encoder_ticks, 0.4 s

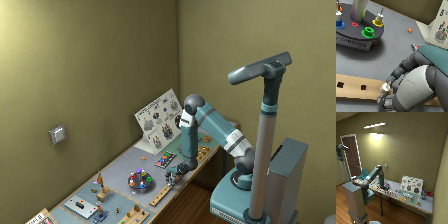R joints 4 51 131 -42 24, 505 -3 33, 10 24 -97, 92 -39 0, 13, tips 15 27 124, 16 66 126, 6 43 74. Torso joints 718. Base. Camera -366 1065 1317, 54 -67 -51, -79 -61 -4
2092,2630,3534,1576,2319,13,15,27,124,16,66,126,6,43,74,718,0,0,2048

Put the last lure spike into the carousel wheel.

2091,2630,3533,1577,2319,4,15,32,124,16,59,126,6,44,74,718,0,0,2048
